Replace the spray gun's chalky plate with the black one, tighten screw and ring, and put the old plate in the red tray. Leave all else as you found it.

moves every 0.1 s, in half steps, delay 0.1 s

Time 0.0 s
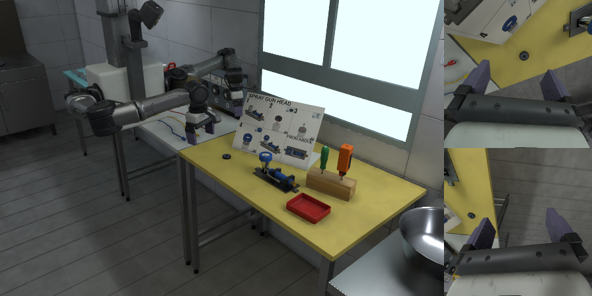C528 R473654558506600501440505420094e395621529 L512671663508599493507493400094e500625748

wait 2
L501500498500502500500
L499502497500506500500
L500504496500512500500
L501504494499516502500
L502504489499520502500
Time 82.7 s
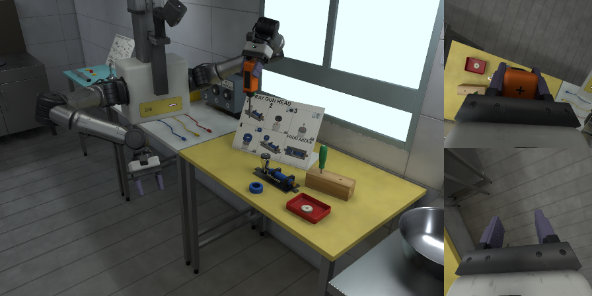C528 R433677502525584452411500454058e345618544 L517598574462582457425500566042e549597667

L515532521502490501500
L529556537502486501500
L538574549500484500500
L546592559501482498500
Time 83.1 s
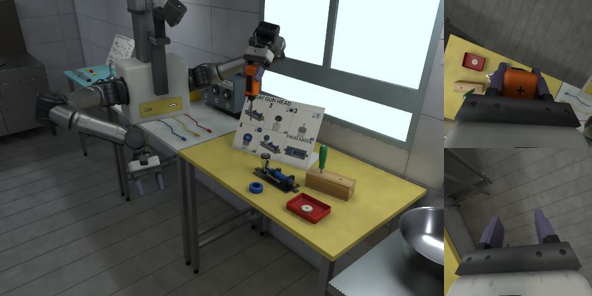C528 R433677502525584452411500454058e345618544 L520605578464582455421499561042e552600672

L548600563501482498500
L549602566501482498500e520554593
L551600567498484499500
L549596566498484499500
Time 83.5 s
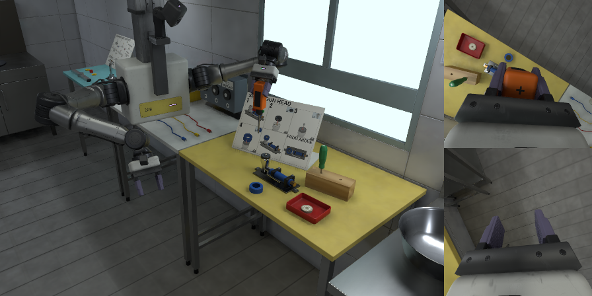C528 R433677502525584452411500454058e345618545 L530625591471582451413500550042e558612690

L544592558500484500500
L532578543500484500500
L523564528502486501500
L512548515502492501500
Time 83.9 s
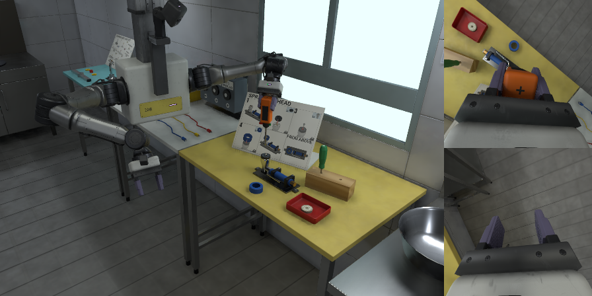C528 R433677502525584452411500454058e345618544 L539645603477582447408501540042e559623707

L504536505
L502518501
hold
L500498500
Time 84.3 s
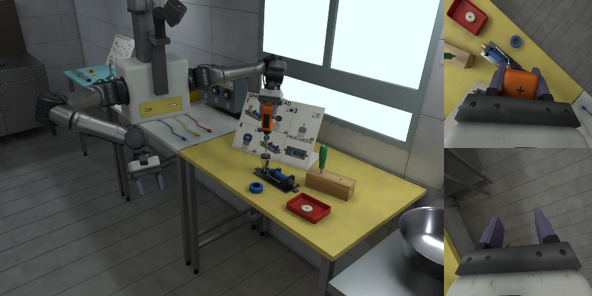C528 R433677502525584452411500454058e345618545 L540653605479582447407500537042e559627710

hold
hold
L500502500
L500506500
L500508500
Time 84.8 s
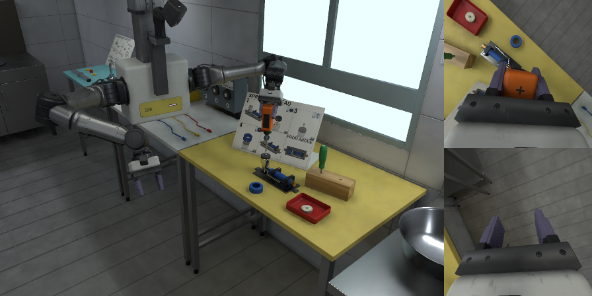C528 R433677502525584452411500454058e345618545 L540653605479582447407500537042e559627710

L500508500
L500508500
L500508500
L500508500
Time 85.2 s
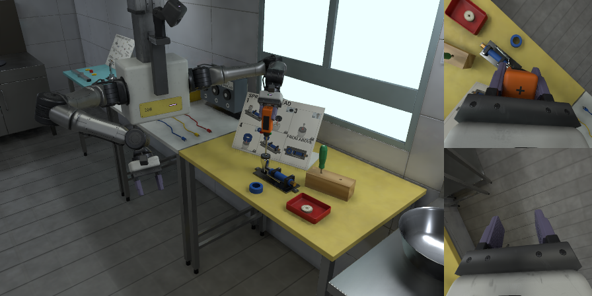C528 R433677502525584452411500454058e345618545 L540655605479582447407500537042e559627710

L500510500
L500512500
hold
hold
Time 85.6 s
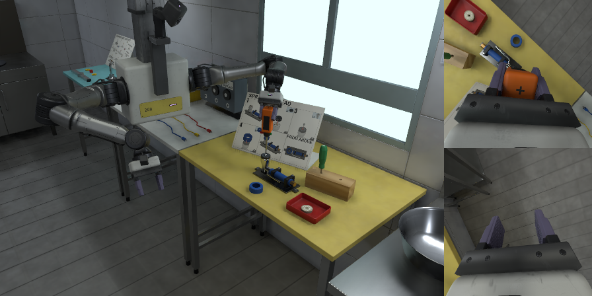C528 R433677502525584452411500454058e345618544 L540655605479582447407500537042e559627710

hold
hold
hold
hold
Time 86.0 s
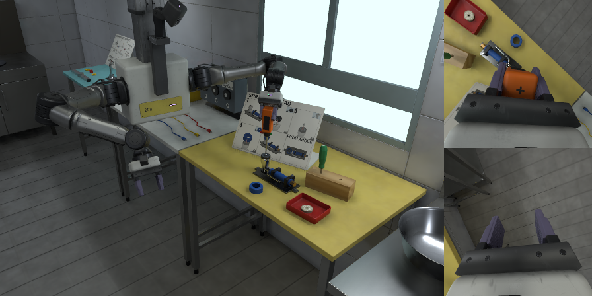C528 R433677502525584452411500454058e345618544 L540655605479582447407500537042e559627710

hold
L498512499
hold
hold
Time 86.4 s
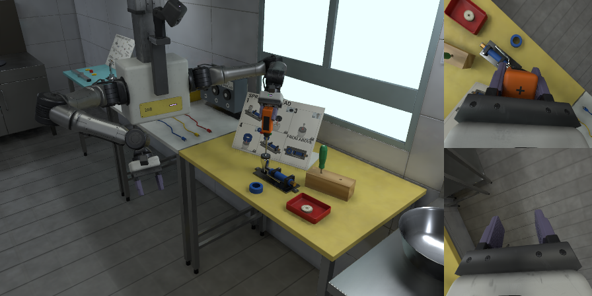C528 R433677502525584452411500454058e345618544 L540655605479582447407500536042e559627710

hold
L497512501
hold
hold
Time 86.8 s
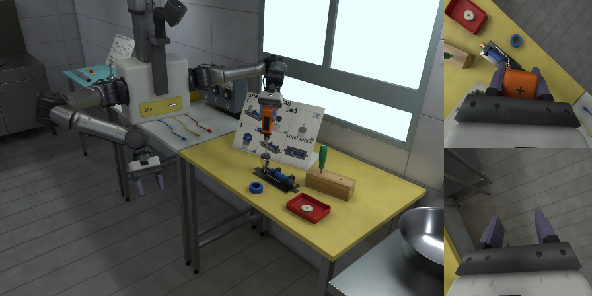C528 R433677502525584452411500454058e345618545 L540656605479582447407500537042e559627710

L500512500
hold
hold
hold
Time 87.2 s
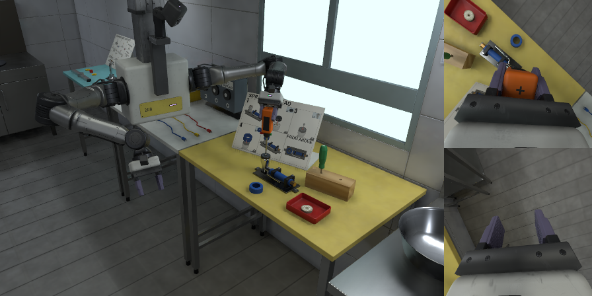C528 R433677502525584452411500454058e345618545 L540656605479582446407500537042e559628710

hold
L498512499
hold
hold
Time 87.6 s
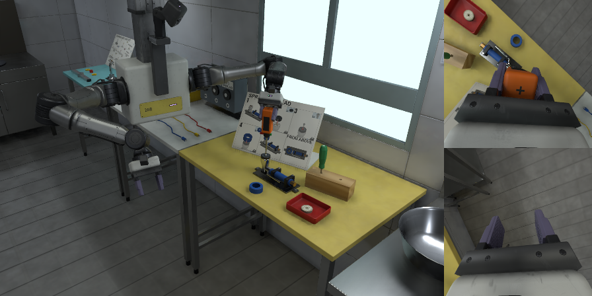C528 R433677502525584452411500454058e345618545 L540656605479582446407500537042e559628710

hold
hold
hold
hold
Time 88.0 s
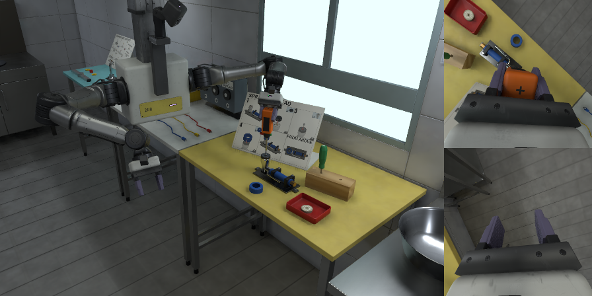C528 R433677502525584452411500454058e345618545 L540656605479582446407500536042e559628710

hold
hold
L497512501
hold
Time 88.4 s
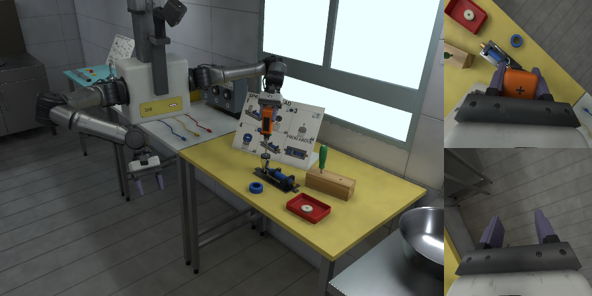C528 R433677502525584452411500454058e345618545 L540656605479582446407500536042e559628710

hold
hold
L497512501
hold
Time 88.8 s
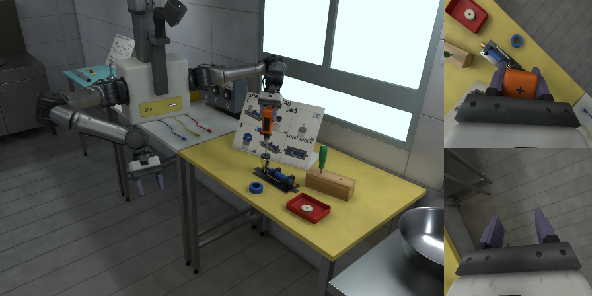C528 R433677502525584452411500454058e345618545 L540656605480582446406500534042e559628710

hold
L498510499500500500500
L498506499500498500500
L498502499500496500500
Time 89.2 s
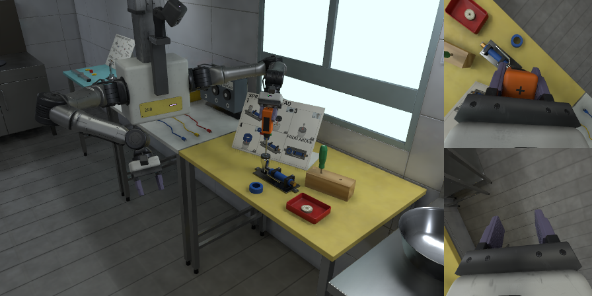C528 R433677502525584452411500454058e345618545 L540656605480582446406500535042e559628710

L500496500
L500490500
L500484500
L500484500
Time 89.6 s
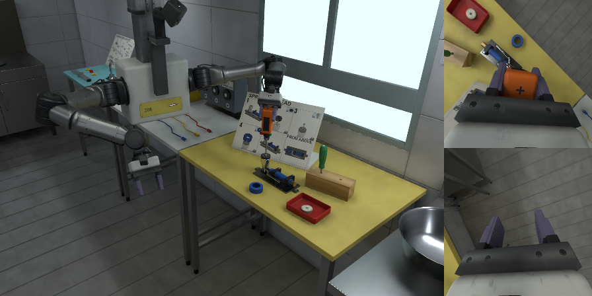C528 R433677502525584452411500454058e345618545 L540656605481582446406500533042e559628710

hold
L500498500
hold
L500496500502496501500
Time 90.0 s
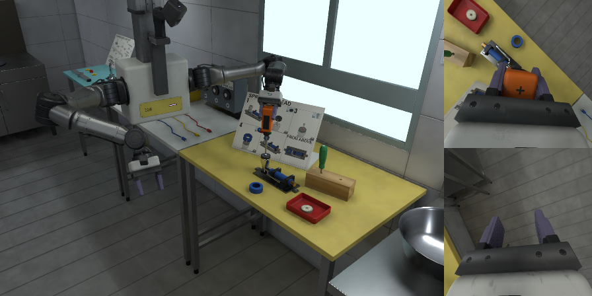C528 R433677502525584452411500454058e345618545 L540654605481582446406500533042e559627710

L500480500504486509500
L505464496507472516500e500484493
L529460476508462514500e501472475
L555468449509456508500
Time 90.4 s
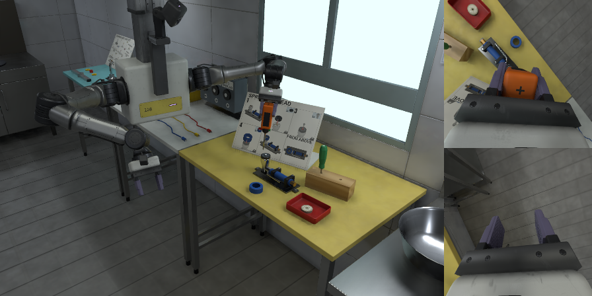C528 R433677502525584452411500454058e345618545 L541650604482582446402492520042e559626709

L578484424512450500500
L591500410512448496500
L597510407509446494500e498470405
L600514407505446491500e492470403
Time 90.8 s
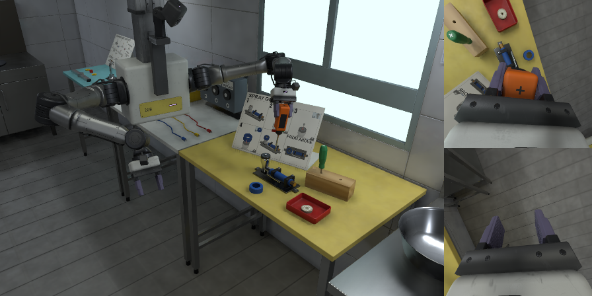C528 R433677502525584452411500454058e345618544 L557648588500586449402491484042e560619695

L600512407504446490500
L600512407501446491500
L598510406498444492500
L598510410496446491500
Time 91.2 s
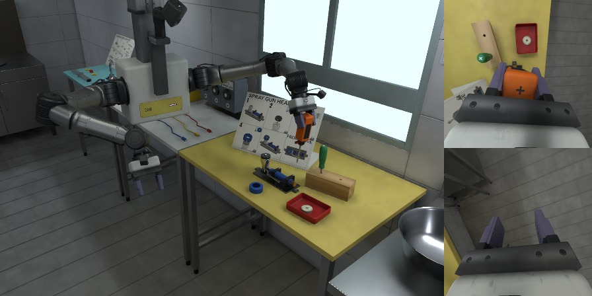C528 R433677502525584452411500454058e345618544 L578650569523587456415496448042e557615674

L600510423495450490500
L602512438493454489500
L604514477495466490500
L606516523498484492500
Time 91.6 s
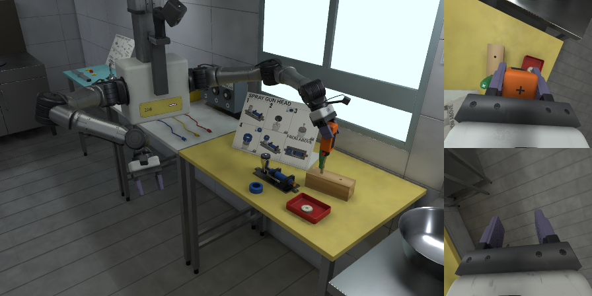C528 R433677502525584452411500454058e345618544 L598653554542583464437498422042e550617649

L595520552500494496500
L573524552
L541528532
L518532513
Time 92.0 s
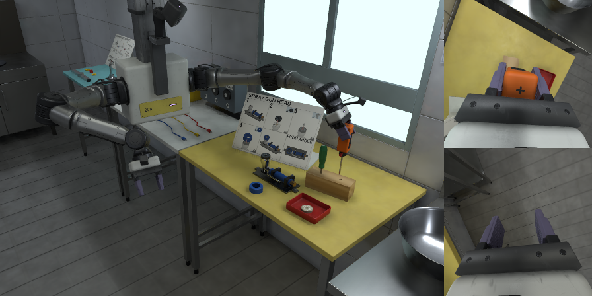C528 R433677502525584452411500454058e345618544 L615657563546582466441500419042e549622647

L502524501
hold
L502500501
hold
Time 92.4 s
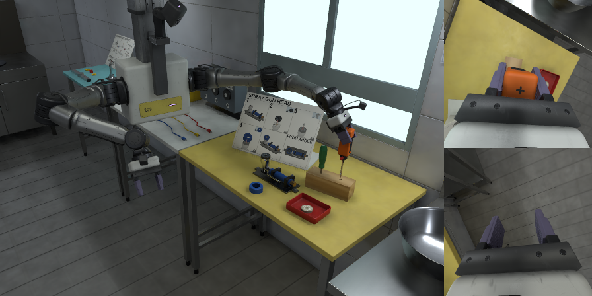C528 R433677502525584452411500454058e345618544 L616661564546582466441500419042e550624648

hold
hold
L502504501
L506510501
L504518500
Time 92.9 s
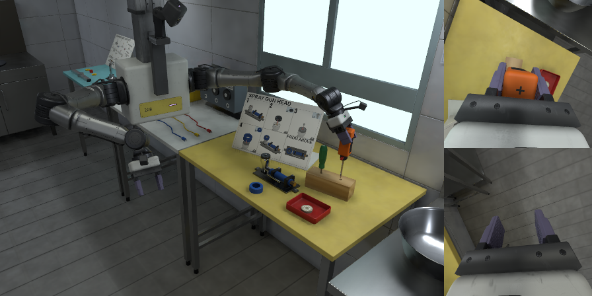C528 R433677502525584452411500454058e345618545 L617662564546582466441500420042e550625648

L502524501
L500532500
L502540501
L500548500
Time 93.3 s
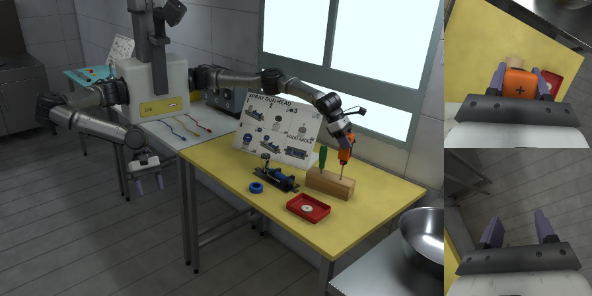C528 R433677502525584452411500454058e345618545 L617668564546582466441500419042e551627648

L500548500
L500542500
L500530500
L500516500
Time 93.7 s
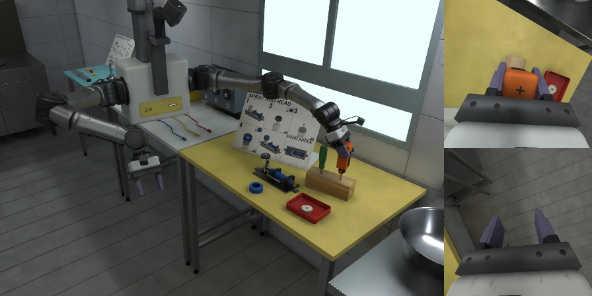C528 R433677502525584452411500454058e345618545 L617678564546582466441500420042e551632648

hold
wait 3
L503496499
hold
hold
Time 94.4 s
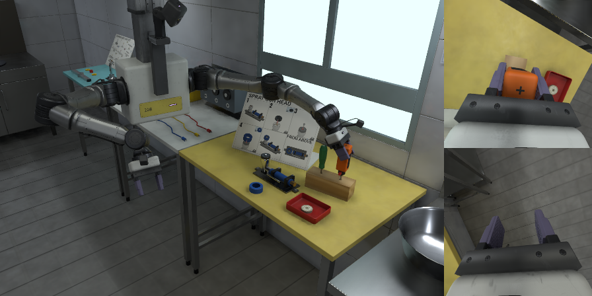C528 R433677502525584452411500454058e345618544 L617679564546582466441500420042e551633648

hold
L501498498498500499528
hold
hold
hold
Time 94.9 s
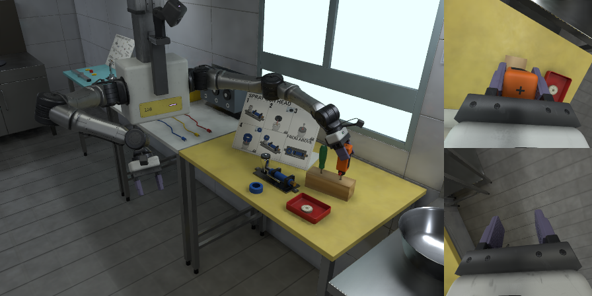C528 R433677502525584452411500454058e345618544 L617679564546582466441499420045e551633648

hold
hold
L499502502
hold
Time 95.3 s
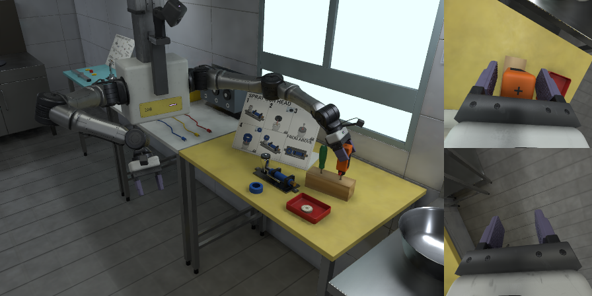C528 R433677502525584452411500454058e345618545 L617679564546582465441499420070e551633648

L499490502
L495472504
L493448507e507462516
L490428508
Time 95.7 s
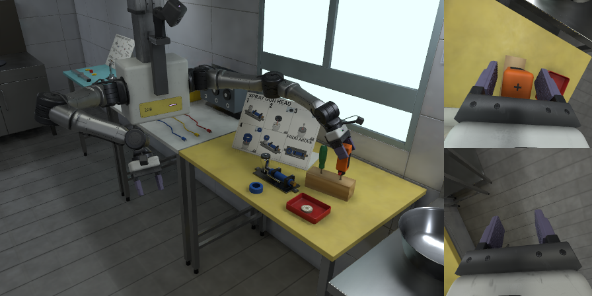C528 R433677502525584452411500454058e345618545 L616675565546582465441499420070e551632649

L478420512506508499506
L461428521515520495500
L436458531520530494500
L410498543524534496500
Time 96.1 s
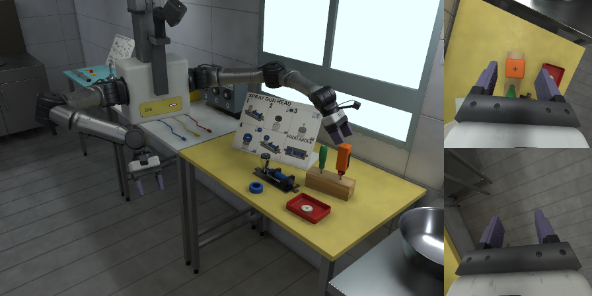C528 R433677502525584452411500454058e345618544 L611660568545582466434506425073e553622656

L387528550527534498500
L379538552528534501500
L376542548526536504500
L377546544526536507500e507496535
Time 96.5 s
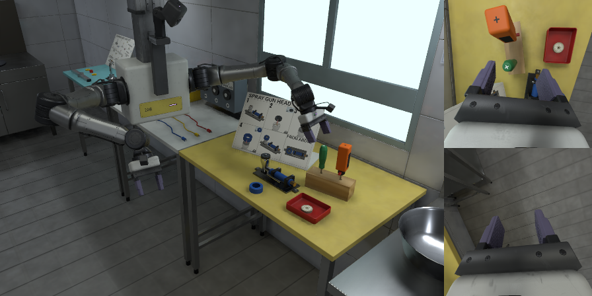C528 R433677502525584452411500454058e345618544 L588665578539588471418519446076e557618670

L375550535528538508500
L374554528529538511500
L375560524528538515500
L375564516527540517500
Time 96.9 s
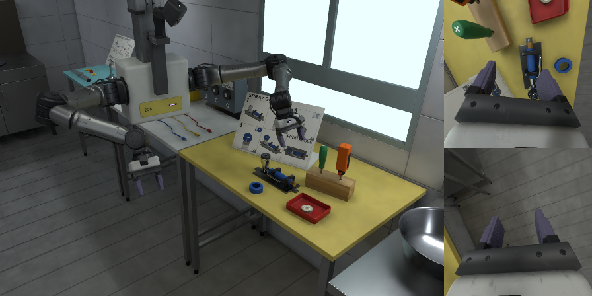C528 R433677502525584452411500454058e345617544 L562675585527594480406522473076e558618675

L379566502526540519500e490508451
L381568483525540520500
L398570460522540521500
L421574442520540522500
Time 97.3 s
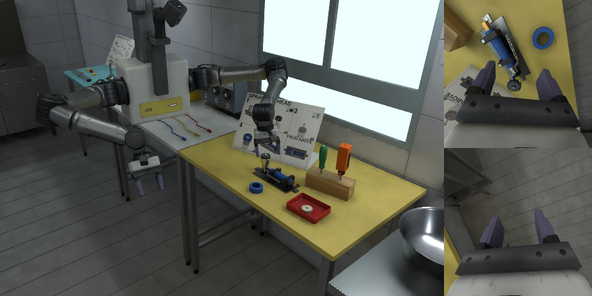C528 R433677502525584452411500454058e345618545 L538688584511599492401511504076e556620665

L448582444516532517500
L473588464508516510500
L488580485
L499560497
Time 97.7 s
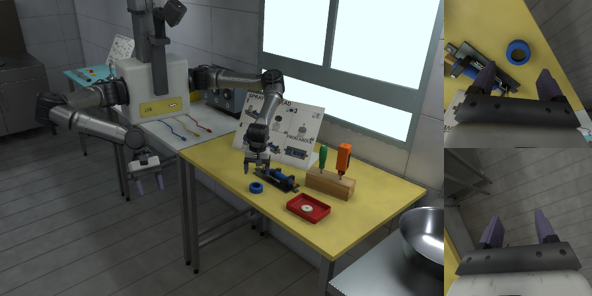C528 R433677502525584452411500454058e345618545 L528706574500600500403500523076e551630648

L501534498
hold
L500502500
hold
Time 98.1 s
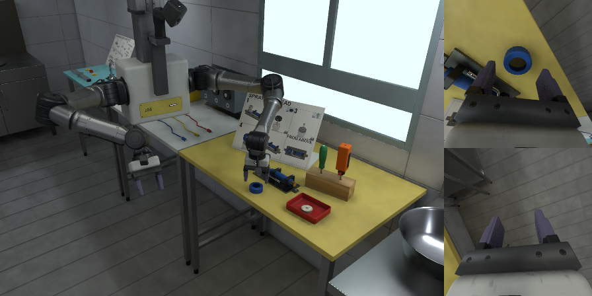C528 R433677502525584452411500454058e345618545 L528712574500600500403500522076e550634647

hold
L501514498
L501530498
L500542500e495516492
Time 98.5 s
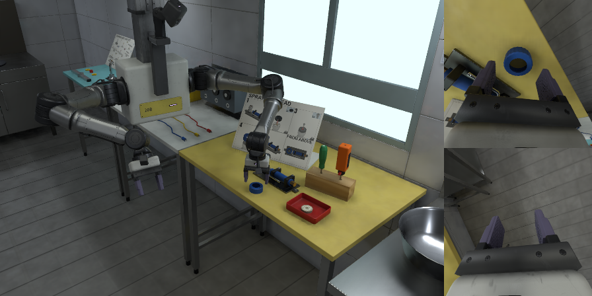C528 R433677502525584452411500454058e345618545 L528714574500600500403500522076e550635647

L502546501e493516489
L503540499e495520492
L501530498e495518492
L499518502
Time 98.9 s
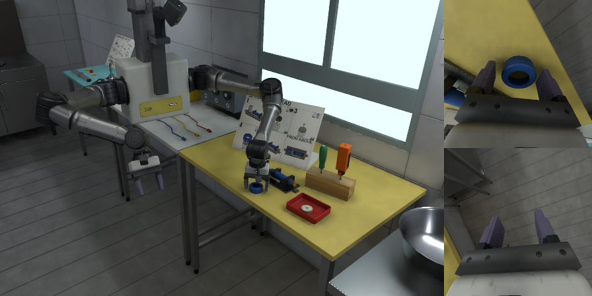C528 R433677502525584452411500454058e345617544 L529722574500600500403500522076e549639645

hold
hold
L500498500500500500470
hold
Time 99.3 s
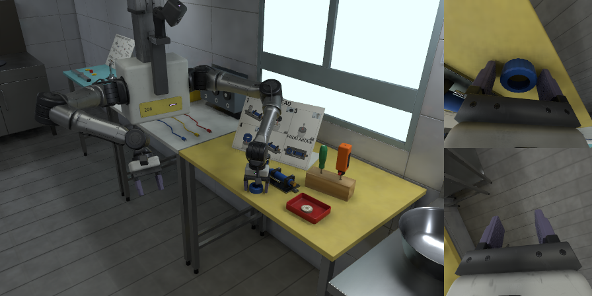C528 R433677502525584452411500454058e345617544 L529724574500600500403500522076e549640644

hold
hold
hold
hold
